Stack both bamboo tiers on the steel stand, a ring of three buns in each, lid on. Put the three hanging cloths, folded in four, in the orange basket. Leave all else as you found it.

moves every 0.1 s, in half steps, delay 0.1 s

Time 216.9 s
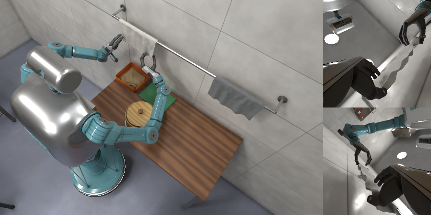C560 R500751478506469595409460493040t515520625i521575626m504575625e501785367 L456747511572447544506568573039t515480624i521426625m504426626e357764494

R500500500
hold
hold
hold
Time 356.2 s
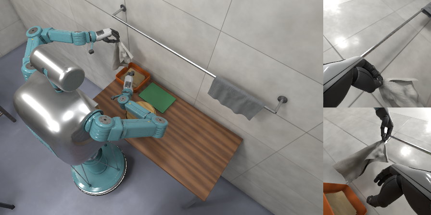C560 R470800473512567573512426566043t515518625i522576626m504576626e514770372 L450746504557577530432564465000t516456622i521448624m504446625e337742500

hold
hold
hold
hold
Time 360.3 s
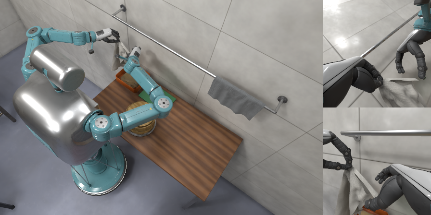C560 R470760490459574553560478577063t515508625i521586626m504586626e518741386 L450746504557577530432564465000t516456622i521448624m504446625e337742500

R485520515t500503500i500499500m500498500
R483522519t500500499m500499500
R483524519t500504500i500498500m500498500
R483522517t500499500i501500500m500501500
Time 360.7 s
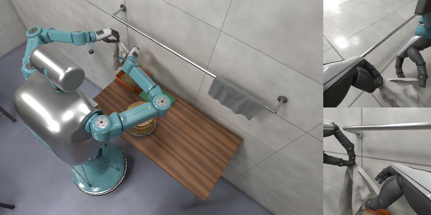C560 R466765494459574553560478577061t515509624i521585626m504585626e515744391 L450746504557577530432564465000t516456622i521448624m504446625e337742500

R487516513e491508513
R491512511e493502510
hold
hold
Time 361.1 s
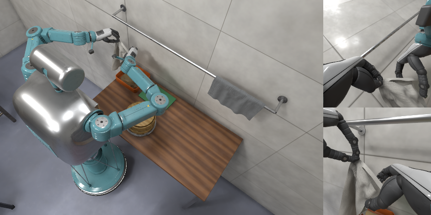C560 R464768496459574553560478577062t515509625i522585626m504586626e513745393 L450746504557577530432564465000t516456622i521448624m504446625e337742500

hold
Rt500504500i500496500m500496500
hold
hold
Rt500504500i499498500m500498500
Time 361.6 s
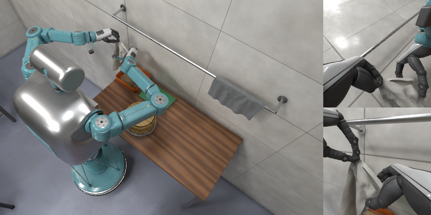C560 R464768496459574553560478577053t515513625i521581626m504582626e513745393 L450746504557577530432564465000t516456622i521448624m504446625e337742500

Rt500501500i500498500m500497500
Rt500503500i500496500m500495500
Rt500504499m500498499
Rt501512498i500492499m500496499
Rt500501500i500498500m500499500
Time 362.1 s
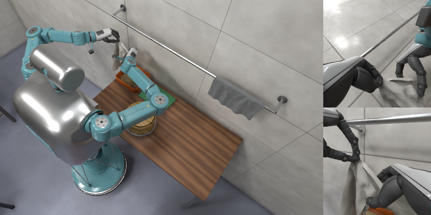C560 R464768496459574553560478577041t516520624i521575625m504577625e513745393 L450746504557577530432564465000t516456622i521448624m504446625e337742500

Ri500501500
Rt499499501i500499500m500496500
Rt500504500i500496500m500499500
Rt500502500i500497500m500498500
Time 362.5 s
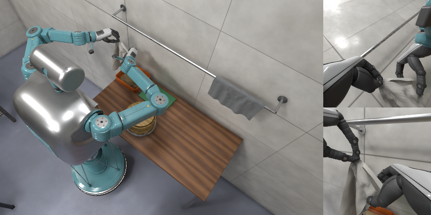C560 R464768496459574553560478577040t515519624i521574625m504575625e513745393 L450746504557577530432564465000t516456622i521448624m504446625e337742500

Rt500505499i500497499m500498499
Rt501510498i500494498m500495499
Rt500503500i500497500m500496500
Rm500496501
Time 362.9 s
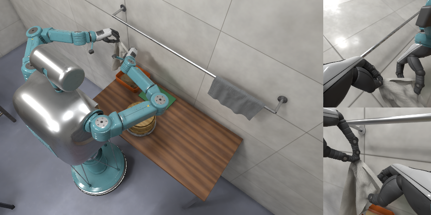C560 R464768496459574553560478577028t516527623i521569624m504571624e513745393 L450746504557577530432564465000t516456622i521448624m504446625e337742500

Rt500503500i500499500m500499500
Rt501513497i499492498m500497499
Rt500499500i500500501m500499500
Rt499499501i500498501m500496501
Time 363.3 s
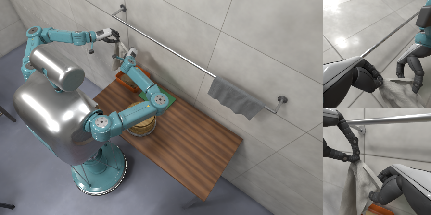C560 R464768496459574553560478577019t516532623i521565624m504569624e513745393 L450746504557577530432564465000t516456622i521448624m504446625e337742500

Ri500502501m500500501
Rt500509498i500495498m500498499
Rt500501500i500499500m500498500
Rt500503499i500497499m500497499
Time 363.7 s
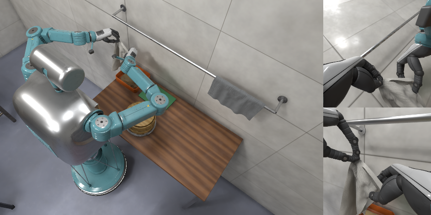C560 R464768496459574553560478577017t515533623i521564624m504566625e513745393 L450746504557577530432564465000t516456622i521448624m504446625e337742500

Rt501507498i500494499m500496499
Rt502515495i500489497m500494498
Rt501514496
Rt501510497i499493498m500496499
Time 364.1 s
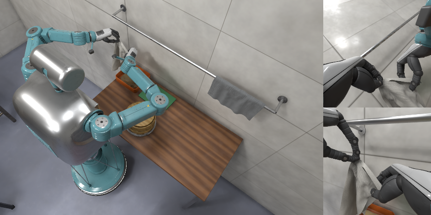C560 R464768496459574553560478577001t516543620i521556623m504560623e513745393 L450746504557577530432564465000t516456622i521448624m504446625e337742500

Rm500497500
Rt500507498i499494498m500497500
Ri500493498
Rt501508498i500492498m500497500
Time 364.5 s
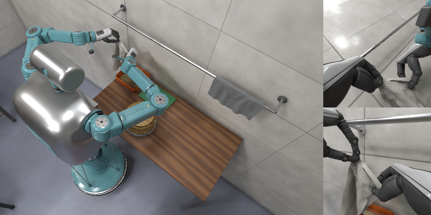C560 R464768496459574553560478577000t516543621i521557624m504557623e513745393 L450746504557577530432564465000t516456622i521448624m504446625e337742500

Rt501508497
Rt501509496i500491497m500497499
Rt501510496i500490496
Ri500490497
hold
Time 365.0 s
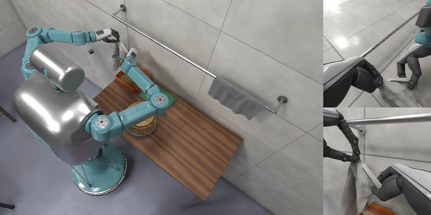C560 R464768496459574553560478577000t516544621i521556624m504554622e513745393 L450746504557577530432564465000t516456622i521448624m504446625e337742500

Rm501499500
Rt501511496i499490496m501498500
hold
hold
Ri499489496
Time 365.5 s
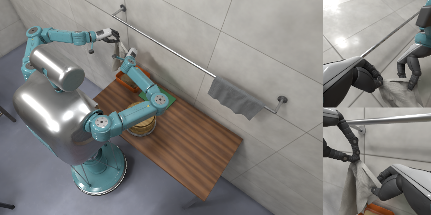C560 R464768496459574553560478577000t516544622i522556625m505554623e513745393 L450746504557577530432564465000t516456622i521448624m504446625e337742500

hold
hold
Rt501512496i498489496
Rt501512495m500498499
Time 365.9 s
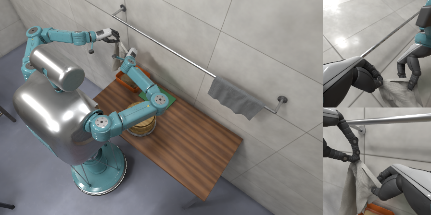C560 R464768496459574553560478577000t516543622i522556625m505554623e513745393 L450746504557577530432564465000t516456622i521448624m504446625e337742500

hold
Rt501512495i499488495m500497499
hold
hold
hold
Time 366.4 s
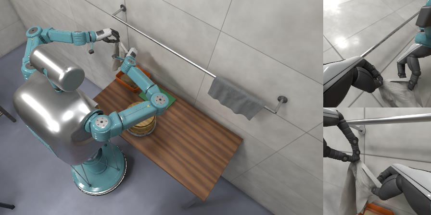C560 R464768496459574553560478577000t516544622i521556625m505553623e513745393 L450746504557577530432564465000t516456622i521448624m504446625e337742500

hold
hold
hold
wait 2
R500498496500500496500 L498500498
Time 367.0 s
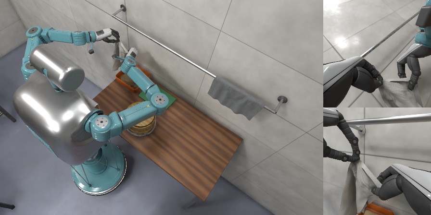C560 R464768496459574553560478577000t516544622i521556625m505553623e513745393 L450746504557577530432564465000t516456622i521448624m504446625e337742500

R502496492499500490500 L498502498500500502500
R503492488499500484500 L496506496498498502500
R503492486499498480500 L496508494498496504500
R503490484499498478500 L496508494498496504500
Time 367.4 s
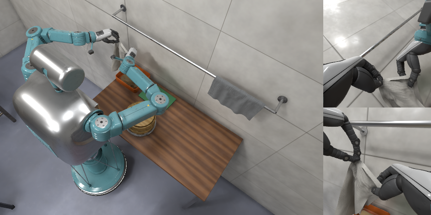C560 R465766493466578553557472577000t516544622i521556625m505553623e514743393 L449747503555578530431563463000t516456622i521448624m504446625e337742500

R503490484499498476500 L496508494498496504500
R503490484499498476500 L496510494498496504500
R501490484499498478500 L496510494498498504500
R501488484501498478500 L496510494498498504500
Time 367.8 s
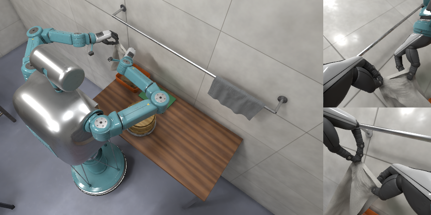C560 R466764490481583552549463578000t516544622i521556625m505553623e514739392 L448750501552580530430560460000t516456622i521448624m504446625e338742500

R501488484499500478500e500474502 L496510494498496504500
R501488484499500476500e500472502 L496510492496496504500
R499488484499498476500e500476502 L498510492
R499490486499498478500e500478502 L498512494498498504500
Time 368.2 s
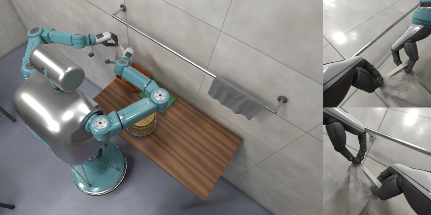C560 R467762486494586551543456579000t516544622i521556625m505553623e514734393 L447751500550582529430558458000t516456622i521448624m504446625e338742500

R499490486499498478500 L498512494498496504500
R499488486499498478500 L498510492498496504500
R499488486499498478500 L499510490498496504500
R497490488499500480500 L500510492
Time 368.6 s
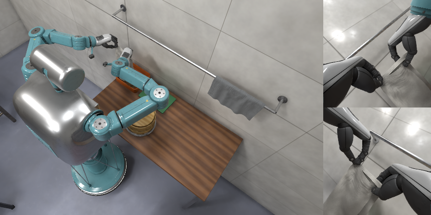C560 R467760483507586551534450580000t516544622i521556625m505553623e514730394 L447754498546584530429555455000t516456622i521448624m504446625e340743500

R497492490499500482500 L500508492498498502500
R498494492499498484500 L500506494498498502500
R500496494499498490500 L502504496498498502500
R500498496500500494500
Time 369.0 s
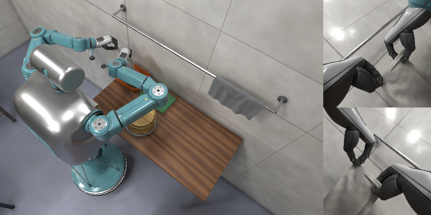C560 R467758482516585551528447580000t516544622i521556625m505553623e513727395 L447755497545585529429553454000t516456622i521448624m504446625e342743501

L500502500
R500500500500500500500
hold
R500500500
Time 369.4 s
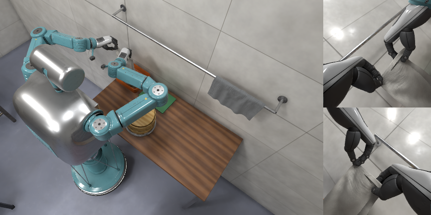C560 R467758482517585550527447580000t516544622i521556625m505553623e513727395 L447756497544585529429553453000t516456622i521448624m504446625e342743501

hold
hold
hold
hold
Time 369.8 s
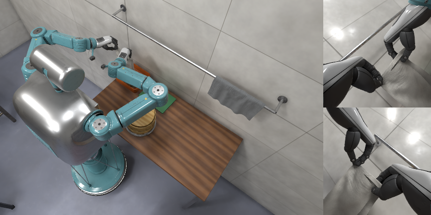C560 R467758482517585550527447580000t516544622i521556625m505553623e513727395 L447756497544585529429553454000t516456622i521448624m504446625e342743501

hold
hold
hold
hold
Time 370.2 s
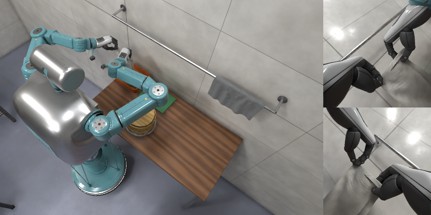C560 R467758482517585550527447580000t516544622i521556625m505553623e513727395 L447756497544585529429553454000t516456622i521448624m504446625e342743501

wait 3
B497500500
B488500500
B476500500
B464500500
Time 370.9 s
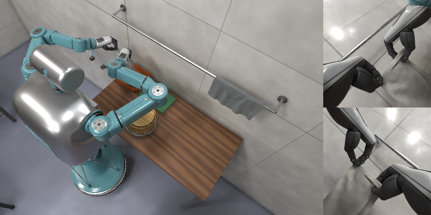C560 R466759480516585550527447580000t516544622i521556625m505553623e510727391 L445756495544585529429553453000t516456622i521448624m504446625e339743496

L496496494 B454500500
B446500500
B441500501
B439500501
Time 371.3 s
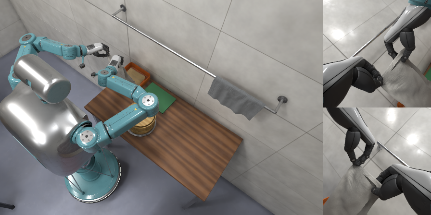C560 R450758459517585550527447580000t516544622i521556625m505553623e495727372 L429756475544585529429553453000t516456622i521448624m504446625e324743478

B438500500
B441500500
B446500500
B453500500
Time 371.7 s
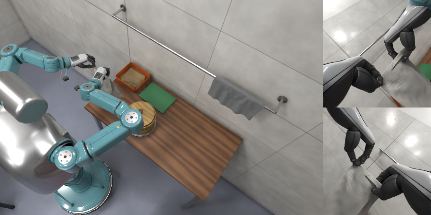C560 R435758440517585551527447580000t516544622i521556625m505553623e479727351 L414755456544585530429553453000t516456622i521448624m504446625e308743457

B463500500
B474500501
B486500500
hold
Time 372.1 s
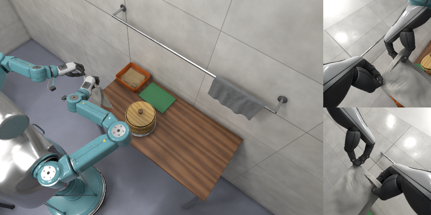C560 R425758428517585551527447580000t516544622i521556625m505553623e471727341 L405755443544585530429553453000t516456622i521448624m504446625e300743447

hold
hold
hold
hold
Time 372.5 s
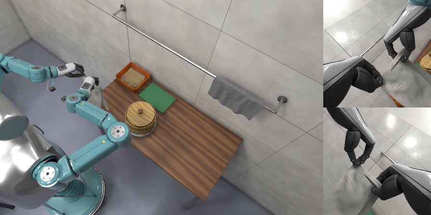C560 R426758429517585550527447580000t516544622i521556625m505553623e471727342 L406756444544585529429553453000t516456622i521448624m504446625e300743447

hold
hold
hold
hold
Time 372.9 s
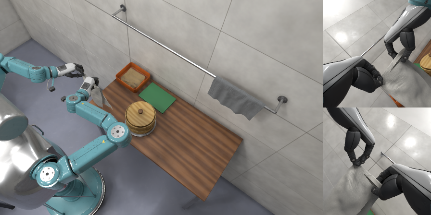C560 R426758428517585550527447580000t516544622i521556625m505553623e471727342 L405756444544585529429553453000t516456622i521448624m504446625e300743447

hold
hold
hold
hold
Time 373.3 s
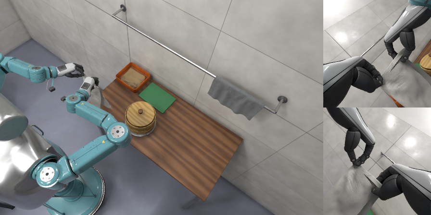C560 R426758428517585550527447580000t516544622i521556625m505553623e471727342 L405756444544585529429553453000t516456622i521448624m504446625e300743447

hold
hold
hold
hold
